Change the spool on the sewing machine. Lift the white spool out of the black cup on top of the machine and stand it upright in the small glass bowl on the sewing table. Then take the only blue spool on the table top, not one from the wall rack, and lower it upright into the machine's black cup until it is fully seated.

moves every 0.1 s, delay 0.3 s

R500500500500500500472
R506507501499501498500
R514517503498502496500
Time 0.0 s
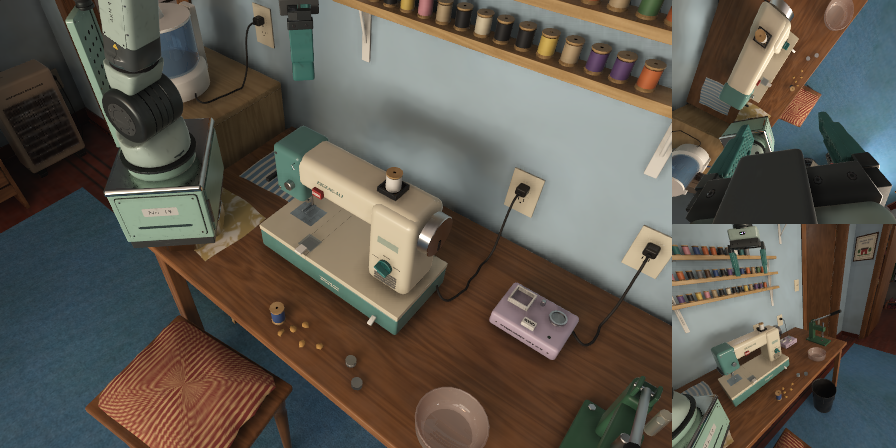C546 R484588417500600500507500400094e418553458

R525526504496503493500
R533531504495506489500
R538533504494508486500
R539532503495509484500
R537530504496509483500
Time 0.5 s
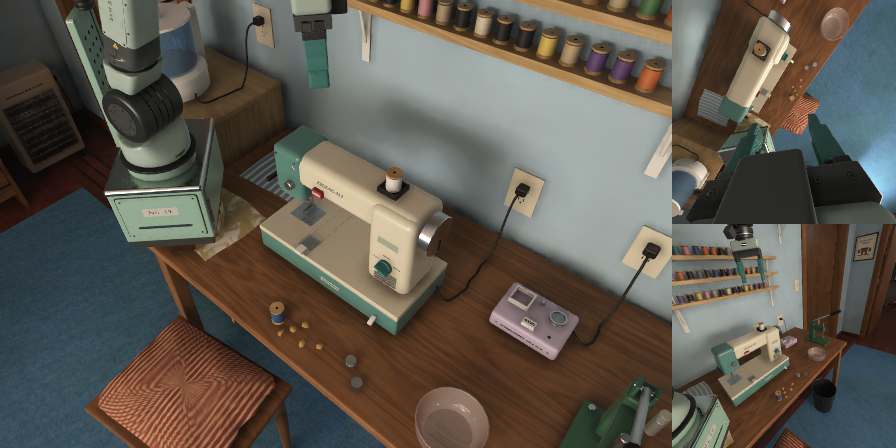C546 R492596418507600496503496400066e418553460

R534529505496509483500
R532531508497509483500
R530532509499508483500
R528536511500508482500
R525539512500508482500
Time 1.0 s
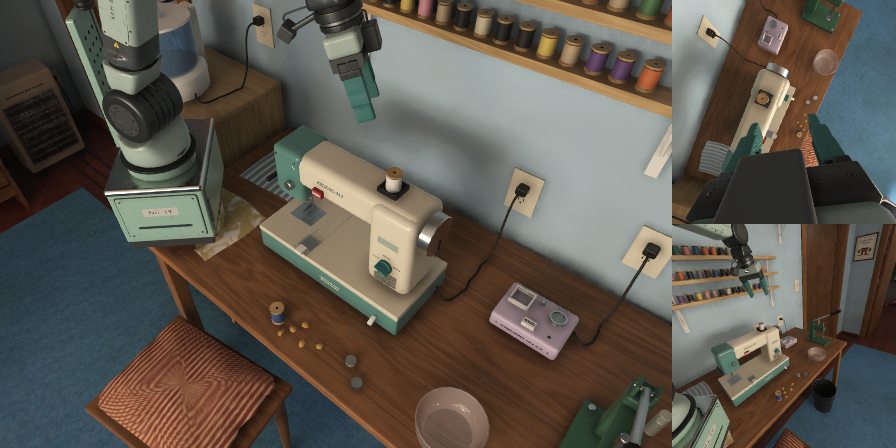C546 R510612420533593485485489402066e417552462

R521541513501507483500
R516542513502505485500
R510538511502503490500
R505532507
R502521504500500499500
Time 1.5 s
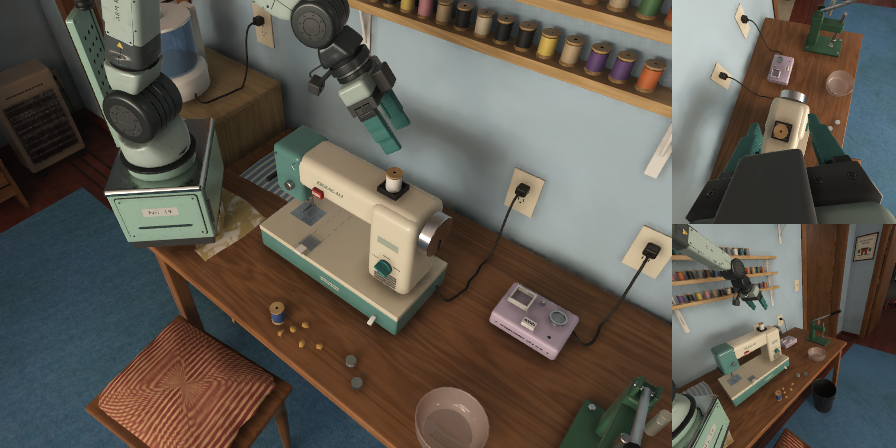C546 R523632426556580479470497405066e419553463

R501509502
hold
hold
R500501500
R499509499500500501500
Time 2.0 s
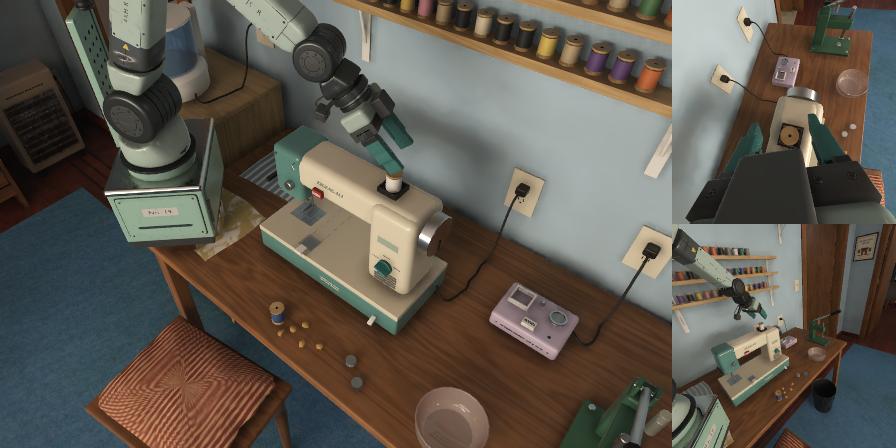C546 R525643429561577479468500405066e424554462

R499518499501500502500
R499523499501500502500
R499524499501500502500
R499520500
R499515500
R499509500
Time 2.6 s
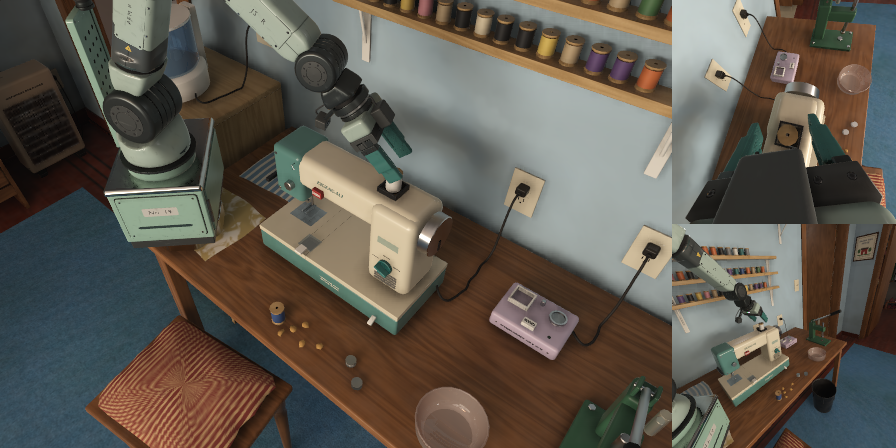C546 R525649428559578480468500405066e428556461

hold
hold
hold
R500499500500500500460
R500500500500500500460
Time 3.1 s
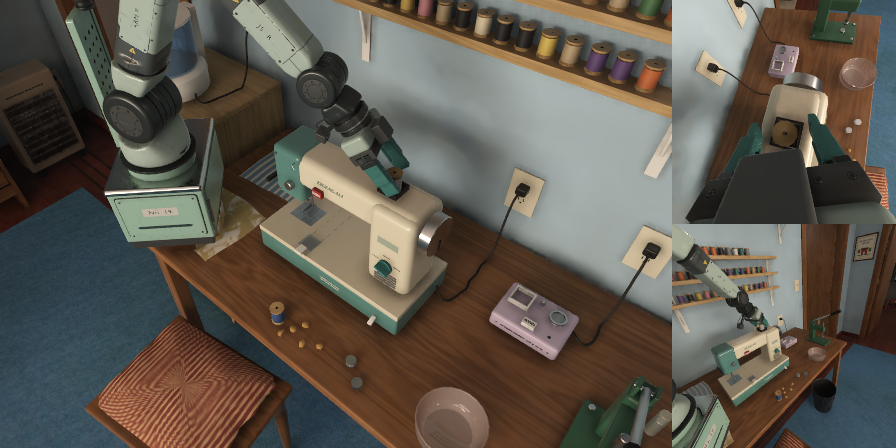C546 R525656428559579480468500405066e431557459

R500500500500500500460
R500500500500500500460
R500500500500500500467
hold
R500493499
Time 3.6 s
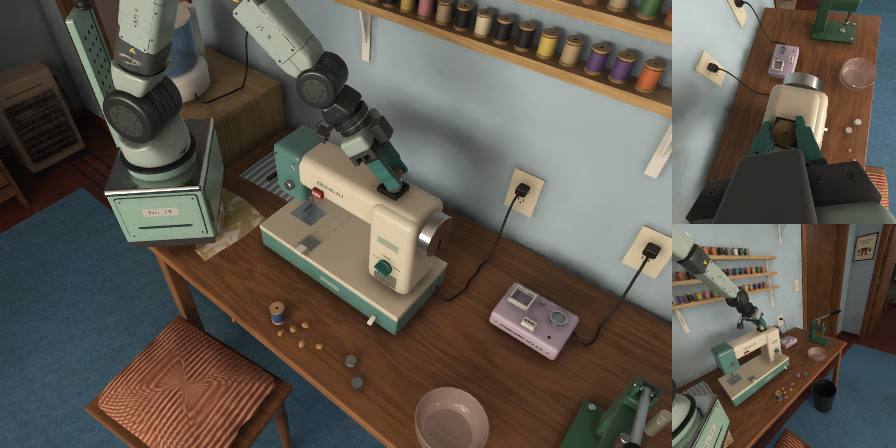C546 R525656428559579480468500405031e431557459

R500479499
R502470489500502500500
R504472472500505500500
R507483457500508500500
R510498449500509500500
R511511447500509500500
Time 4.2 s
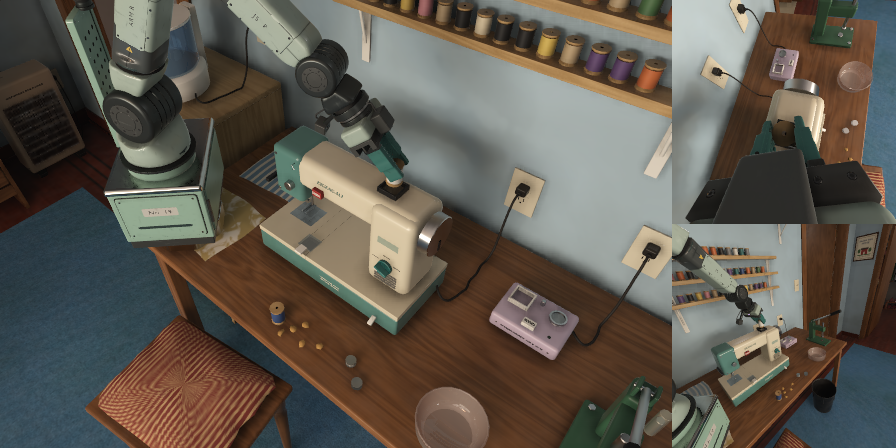C546 R525649427558579480467500406030e428556460

R512519446499508500500
R512524450499508500500
R512528451500507500500
R512530454500506499500
R512532456500506499500
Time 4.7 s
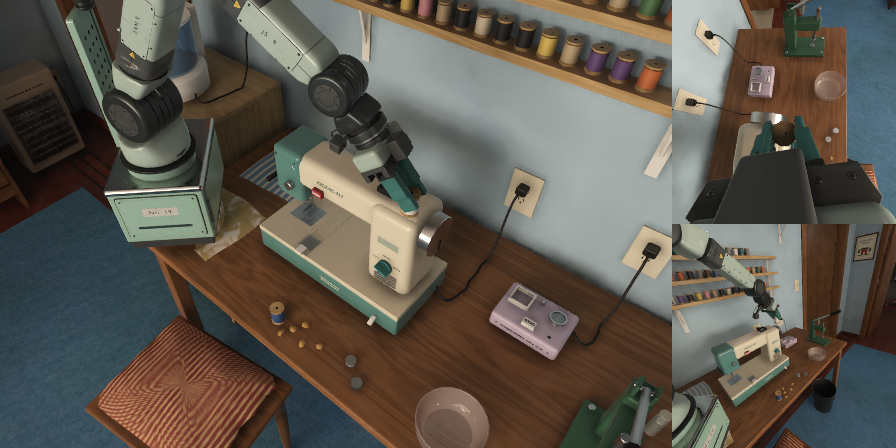C546 R530649402554579472454500411030e436561451

R512534458499505500500
R512537457499505500500
R512537460500505499500
R511538462500504499500
R511541462500504500500
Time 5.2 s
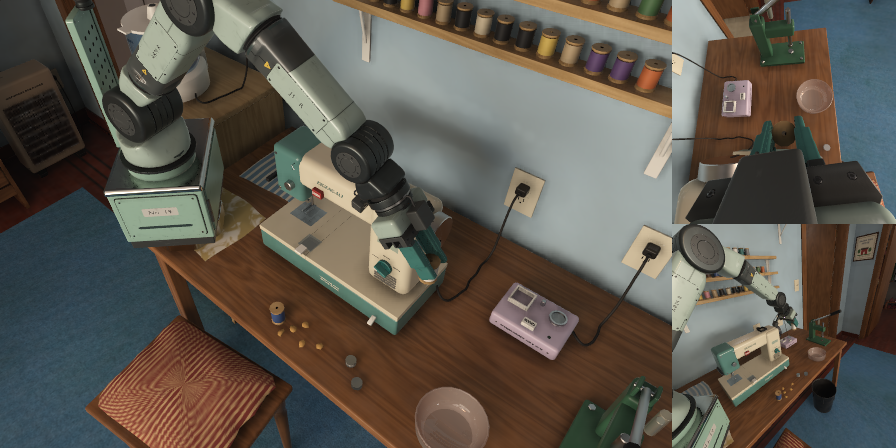C546 R536665378551579466444500417030e450575437

R512540464500503500500
R511542465500503500500
R510543467499503500500
R510544470499503500500
R509542473500503499500
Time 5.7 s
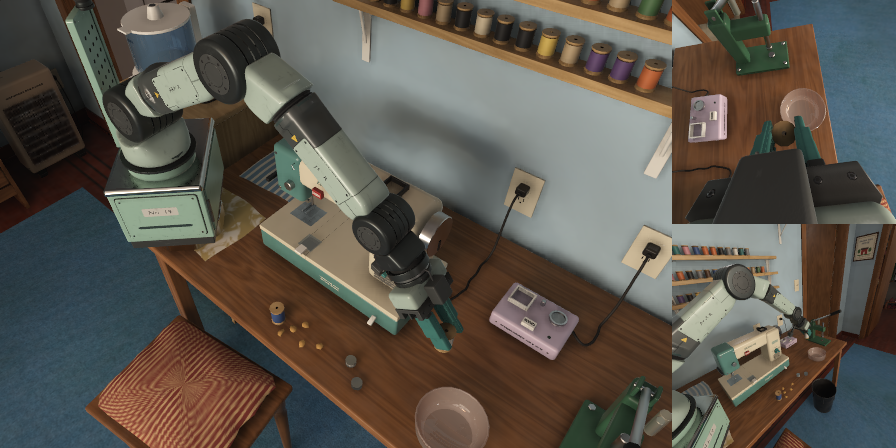C546 R542685357548579462438500421030e460595423

R507537480
R505532487
R503523493499500500500
hold
R500502500
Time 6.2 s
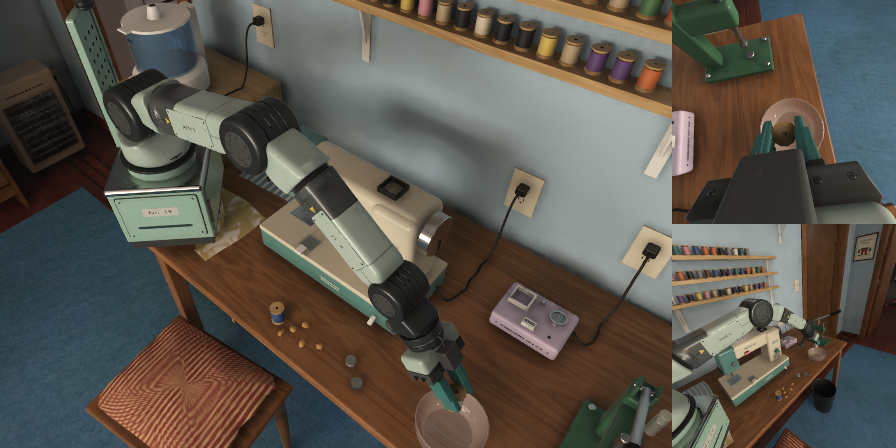C546 R547707343547579460435500424030e466621414

hold
hold
R500509500
R500520499
R500527499
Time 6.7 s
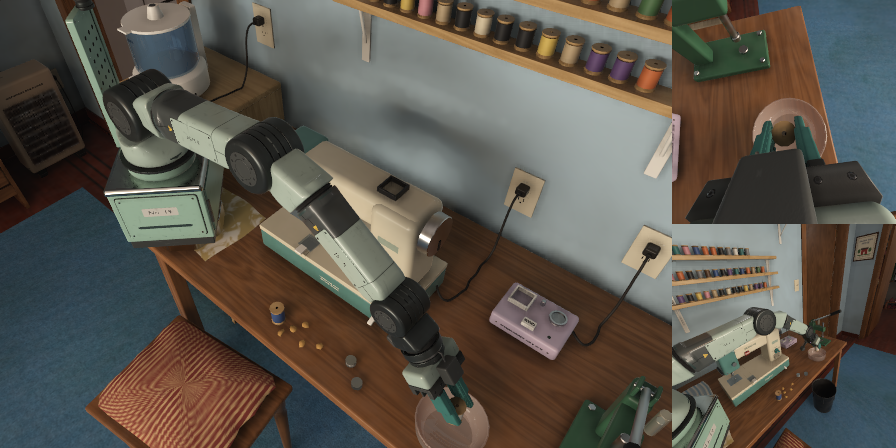C546 R548713341547579460435500424030e467628413

R500525499
R500524500
R500519500
R500515500
R500510500
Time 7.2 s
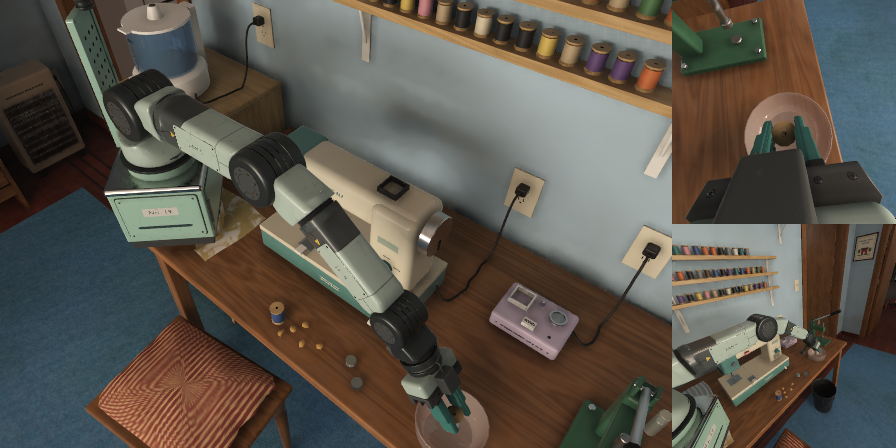C546 R548722341546579460435500424030e467636412

R500506500
hold
hold
R500502500500500500523
hold
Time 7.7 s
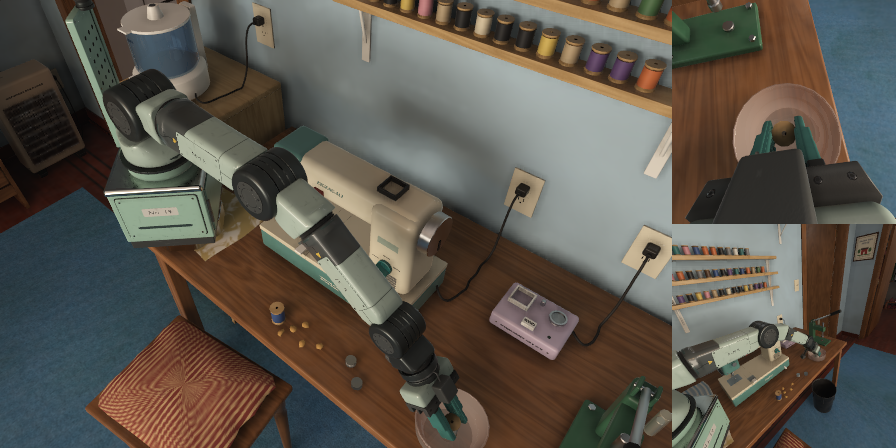C546 R548729341547579460435500424030e467643412

hold
hold
R500497500
R500485500
R498471502
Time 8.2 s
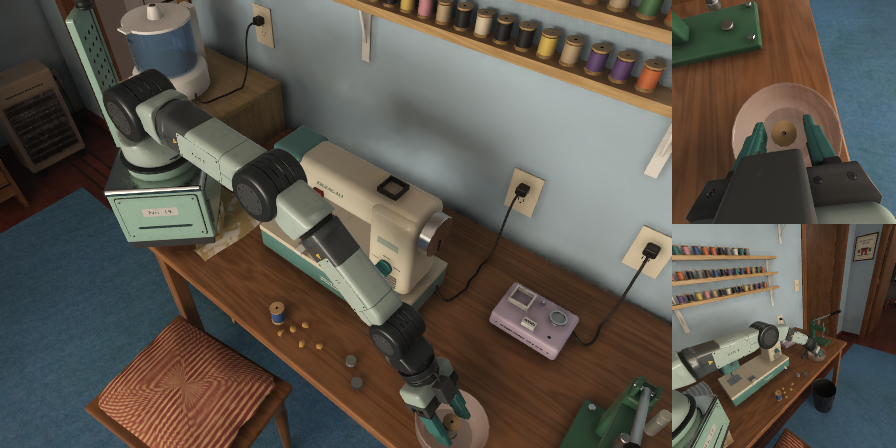C546 R548729341547579460435500424053e467643412

R488464509
R476465519501501501500
R464472527503501503500
R457481533505501506500
R453489535507501508500
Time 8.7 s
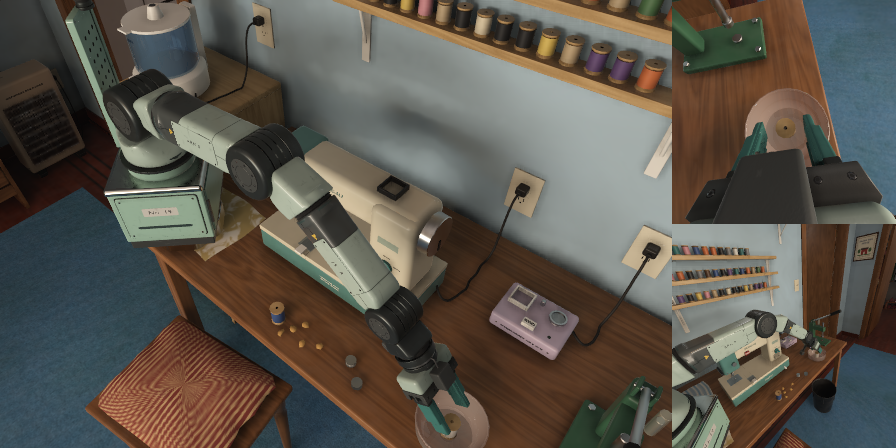C546 R544718343547579459434500424053e467631412

R453493536508501509500
R451495537509501510500
R452497537509501510500
R451498538509501510500
R451500537510501511500
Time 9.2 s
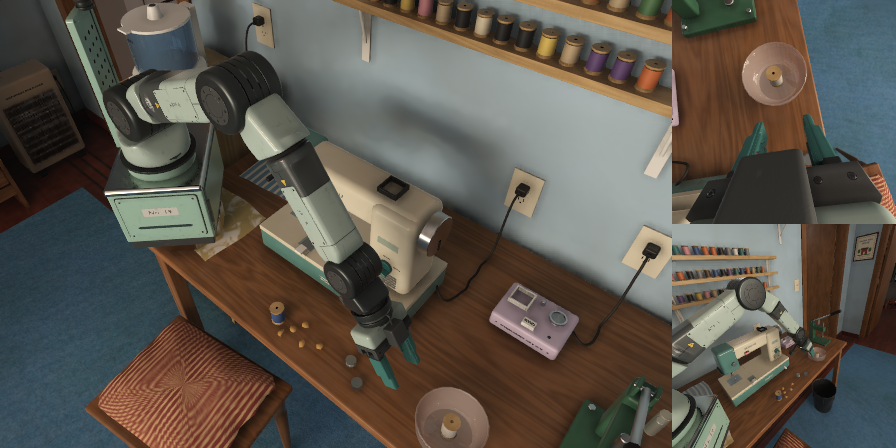C546 R522710360537587467433500426053e460601417

R450500538510501511500
R451501537510501511500
R451502537510501510500
R452504536510502510500
R452506537509502509500
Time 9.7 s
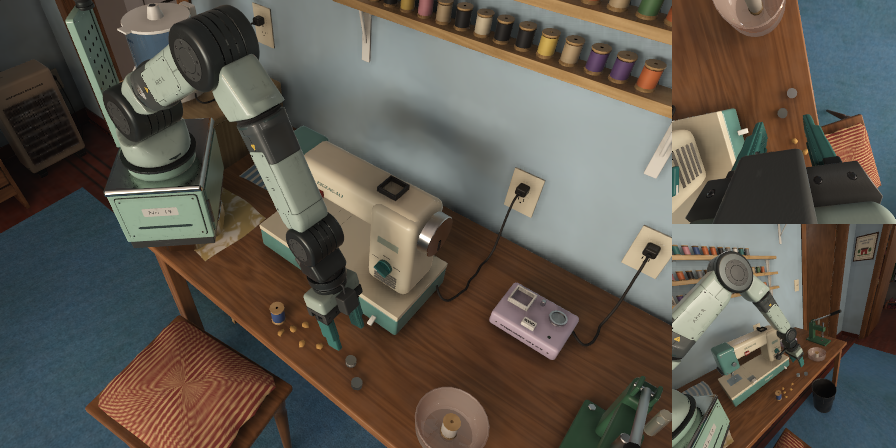C546 R497709379520596481432500427053e452587422

R453509536508502509500
R455514534507502507500
R463518528506502506500
R473522521
R485522512
